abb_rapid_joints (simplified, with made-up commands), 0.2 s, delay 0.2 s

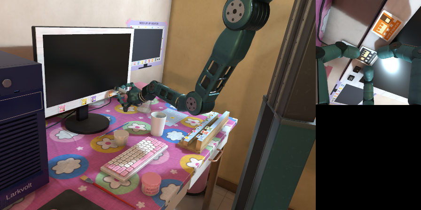R joints 41 13 79 22 -45 -29, 575 -328 148, 93 -36 0, 0 0 100, 34, tips 0 -25 137, 21 12 137, -22 13 136. Torso joints 688. Base. Camera 188 798 548, 14 -92 -36, -98 -19 11
MoveAbsJ [41.1,12.6,78.7,21.7,-45.0,-28.7], v10, fine, tool0;
g_MoveTo 33.6;
Set_thumb [0.0,-25.0,136.7];
Set_index [21.4,12.4,136.6];
Set_middle [-22.1,12.8,136.4];
Set_torso [688.1];
Set_base [0.0,0.0,0.0];

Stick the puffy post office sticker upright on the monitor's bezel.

MoveAbsJ [41.0,12.9,78.4,21.6,-45.0,-28.6], v10, fine, tool0;
g_MoveTo 37.0;
Set_thumb [0.0,-26.0,136.5];
Set_index [22.7,12.7,136.6];
Set_middle [-23.4,13.2,136.3];
Set_base [-0.1,0.0,0.0];
